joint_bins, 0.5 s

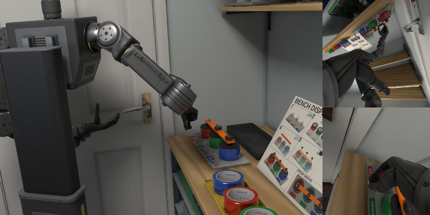R joints -21 49 -1 111 28 -49 29, 403 -379 89, 0 -1 -100, 100 -9 0, 15, tips 13 19 104, 13 57 105, 6 38 53, -9 36 47, -18 35 42. L joints -21 10 -36 91 137 -60 57, 251 -72 204, 28 -39 88, -1 91 41, 81, tips 13 10 103, 18 -89 104, 3 -90 105, -11 -90 102, -24 -88 86. Torso joints 920. Base. Camera -1088 -735 607, 92 29 -27, 28 -96 -7

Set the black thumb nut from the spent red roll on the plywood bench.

134 108 113 98 109 153 124 2 128 128 128 128 128 128 128 128 128 128 128 128 128 128 128 128 128 128 128 128 128 128 255 128 128 128 128 128 128 128 128 128 128 128 128 128 128 128 128 128 128 128
